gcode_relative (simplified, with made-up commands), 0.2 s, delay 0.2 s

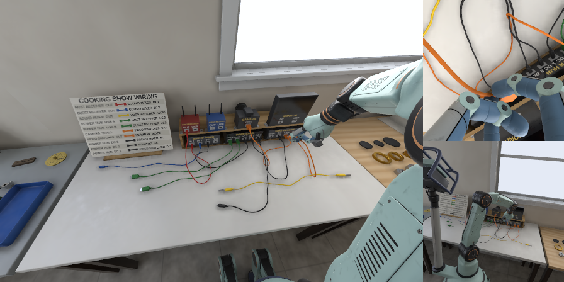R 430 -221 172, 28 12 -95, 86 41 30, 14, tips 0 28 101, 8 2 131, -9 2 131. Base. Head -8 45. Camera 61 199 596, 70 -10 -71, -14 -99 0

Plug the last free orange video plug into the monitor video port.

G91 G1 X30.3 Y-30.1 Z-7.3 A0.8 B-0.9 C-6.5 S0.5
